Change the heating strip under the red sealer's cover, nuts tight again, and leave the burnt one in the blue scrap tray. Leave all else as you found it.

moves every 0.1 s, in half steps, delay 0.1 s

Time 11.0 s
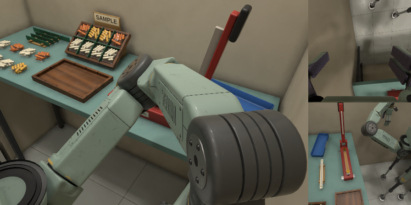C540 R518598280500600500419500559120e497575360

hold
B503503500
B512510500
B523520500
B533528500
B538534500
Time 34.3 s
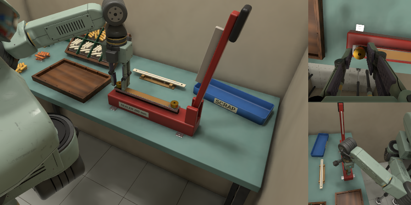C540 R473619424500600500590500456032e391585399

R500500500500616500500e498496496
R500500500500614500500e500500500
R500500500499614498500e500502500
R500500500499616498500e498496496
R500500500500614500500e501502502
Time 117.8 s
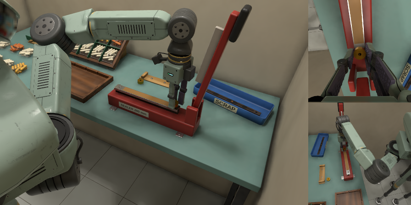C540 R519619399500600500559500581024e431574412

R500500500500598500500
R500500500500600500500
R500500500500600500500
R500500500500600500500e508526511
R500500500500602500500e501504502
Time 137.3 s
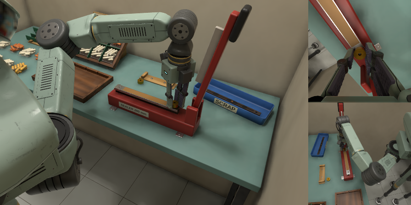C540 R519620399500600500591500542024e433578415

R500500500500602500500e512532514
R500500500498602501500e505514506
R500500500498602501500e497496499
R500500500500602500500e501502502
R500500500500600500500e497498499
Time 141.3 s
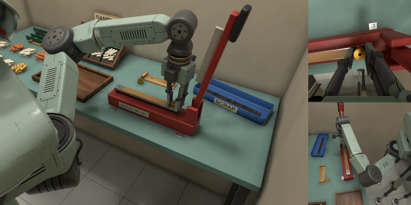C540 R519620399500600500579500439024e434584418

hold
hold
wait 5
R499496498500514500500
R499496498500528500500
R499498498500534500500
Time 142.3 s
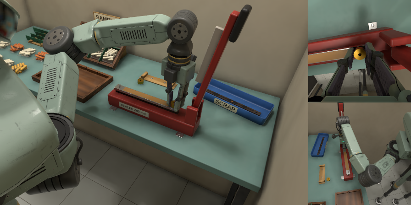C540 R519620399500600500575500434024e435586418

R500498500500534500500e500498500
R500498500500524500500
hold
hold
R499498498500514500500
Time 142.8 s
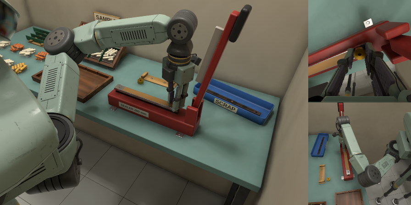C540 R519620399500600500561500421024e435586418

R499498498500526500500
R499498498500534500500e499496498
R499498498498534501500e494482492
R499498498498524501500
hold
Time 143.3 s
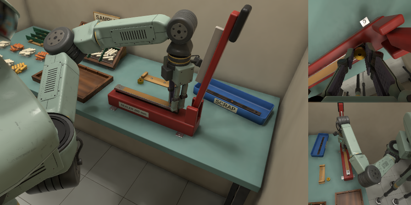C540 R519620399500600500545500411024e435585418

hold
R499498498500502500514
hold
hold
hold
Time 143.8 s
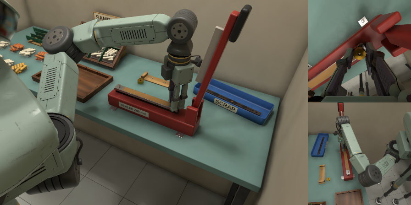C540 R519620399500600500541500409030e435584418

R500498500
R500488500
R498478501
R492470511500498500500
R487468527500496500500
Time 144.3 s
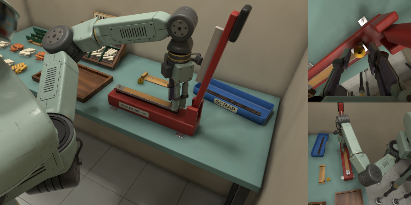C540 R519617399500600500541500409038e434583417

R477480551500490500500
R465494570500486500500
R456500584500482500500
R452500590501482502500
R452500590501482502500e454482481
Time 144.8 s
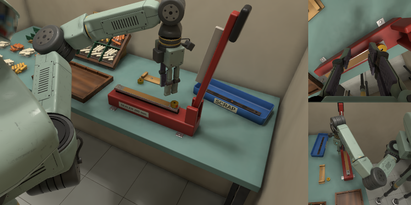C540 R512613414501600500550499413038e427584416

R452500590500482500500e458478479
R452500593502480499500
R454502594502482499500
R453504592503482501500
R453510588501482502500
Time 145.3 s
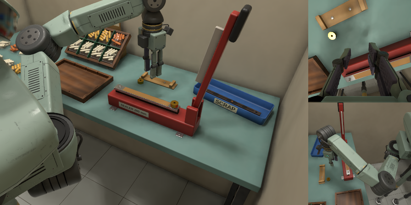C540 R499613438501600499564499423038e418583413

R459530578501484502500
R471554560503488501500
R484570533502494499500
R495572512
R499558503
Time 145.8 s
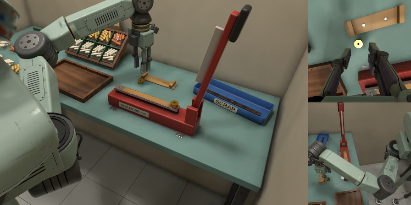C540 R490623456500600500573500431038e414588414

R500538500
R500516500
hold
hold
R499510498
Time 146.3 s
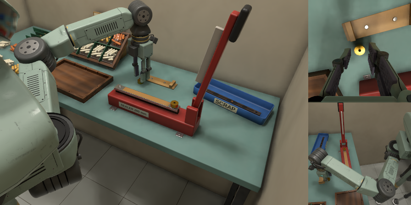C540 R489632456500600500573500431038e412593415

R499520498
R497526499
R500524500
R500516500
hold
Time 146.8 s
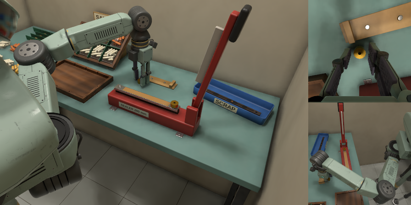C540 R489637456500600500573500431038e411595415

hold
R500500500500498500481
hold
hold
hold
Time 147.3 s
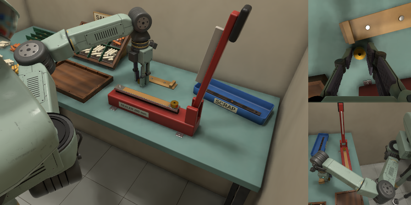C540 R489638456500600500573500432028e411595415

hold
hold
R500500500500500500492
hold
hold
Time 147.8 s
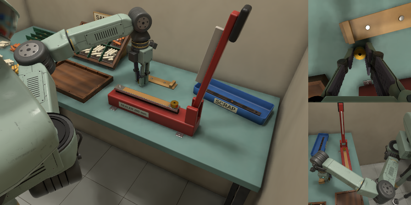C540 R489638456500600500573500432024e411595415

hold
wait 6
R498490501500498500500
R498476501500490500500
R500456500500468500500
R500440500500446500500
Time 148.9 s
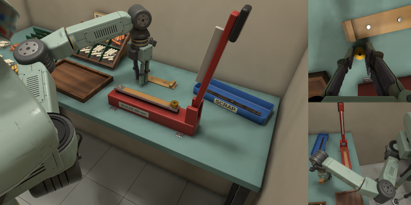C540 R489635456500600500577500436024e411594415

R501424497500424500500
R496418493501412502500
R488424477501408502500
R479436459500406500500e480454470
R467458436500408500500e457486473
